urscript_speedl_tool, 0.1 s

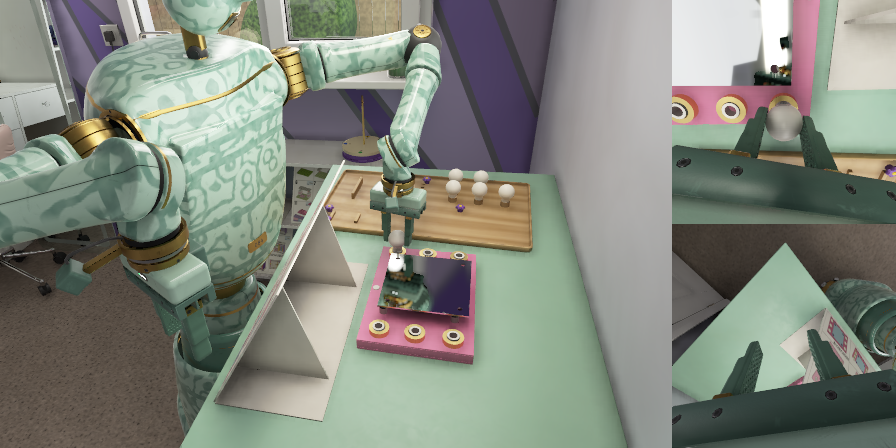R -207 418 424, 0 100 0, -73 0 68, 53. L 95 626 908, -1 100 0, -89 -1 46, 38. Base. Camera 700, -4 54 84, 100 7 0

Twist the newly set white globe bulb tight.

speedl(in_tool([0.000, 0.000, 0.000, 0.00, 0.00, 0.00]), a=5) # right
rq_move(132) # right
speedl(in_tool([0.012, 0.004, -0.010, 0.04, 0.08, 0.01]), a=5) # left
rq_move(132) # left
set_base([0.000, 0.000, 0.00])
